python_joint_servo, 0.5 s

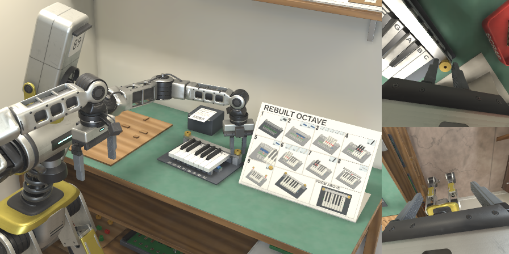R joints 139 35 -99 106 -46 98 -109, 322 -112 341, 0 0 -100, 0 -100 0, 110. L joints 50 83 -49 73 86 -87 113, 387 591 64, 4 -1 -100, 82 57 3, 31. Torso joints 410. Base. Camera 1098 -967 1033, -45 77 -46, 86 52 2
right.servo_j([2.432, 0.611, -1.725, 1.857, -0.800, 1.710, -1.895])
right.gripper.move(0.110)
left.servo_j([0.867, 1.441, -0.864, 1.270, 1.503, -1.512, 1.978])
left.gripper.move(0.031)
torso.move(0.410)
base.move(0.000, 0.000, 0.000)

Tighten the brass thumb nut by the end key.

right.servo_j([2.433, 0.612, -1.725, 1.858, -0.800, 1.710, -1.894])
left.servo_j([0.907, 1.452, -0.918, 1.275, 1.522, -1.495, 0.874])
left.gripper.move(0.000)
